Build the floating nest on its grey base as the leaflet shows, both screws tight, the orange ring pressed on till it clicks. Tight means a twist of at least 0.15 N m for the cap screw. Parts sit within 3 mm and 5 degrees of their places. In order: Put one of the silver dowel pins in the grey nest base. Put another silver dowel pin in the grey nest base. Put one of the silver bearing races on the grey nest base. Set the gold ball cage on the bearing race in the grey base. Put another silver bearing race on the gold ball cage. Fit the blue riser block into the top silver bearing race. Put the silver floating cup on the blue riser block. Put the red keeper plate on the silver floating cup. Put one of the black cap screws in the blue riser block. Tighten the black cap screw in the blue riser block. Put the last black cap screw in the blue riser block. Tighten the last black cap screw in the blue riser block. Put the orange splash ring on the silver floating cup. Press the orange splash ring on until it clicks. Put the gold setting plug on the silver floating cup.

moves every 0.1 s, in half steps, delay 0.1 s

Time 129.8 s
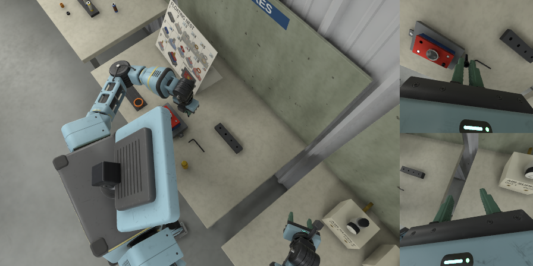C569 R582781274523576560593500464058e519766189 L470808400500600500587500450012e402769426

L408500550499462502500
L408502550500462500500
L413506548500464500500
L426512541499468502500
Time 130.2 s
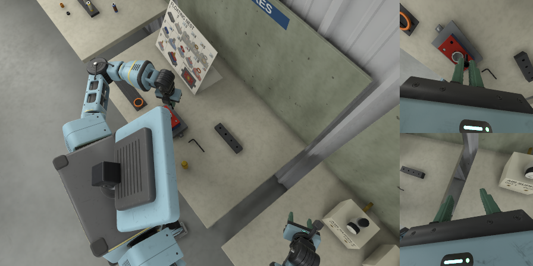C569 R582781274523576560593500464058e519766189 L450809410500600500597500477012e379766428

L453528524499480502500
L483538510
L497526503
hold
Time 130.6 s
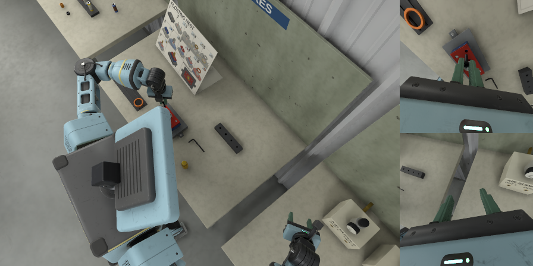C569 R582781274523576560593500464058e519766189 L442815415500600499599500489012e366764426

L500500500
hold
L500502500
L500512500
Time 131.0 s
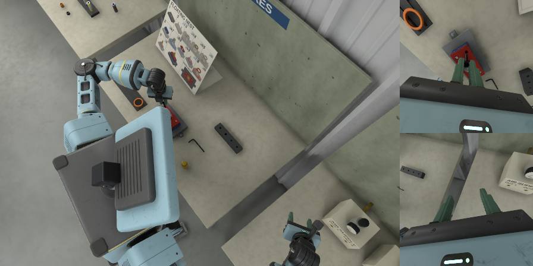C569 R581781274523576560593500464058e519766189 L442815415500600500599500489012e366764426

L500524500
L500526500
L500524500
L500524500
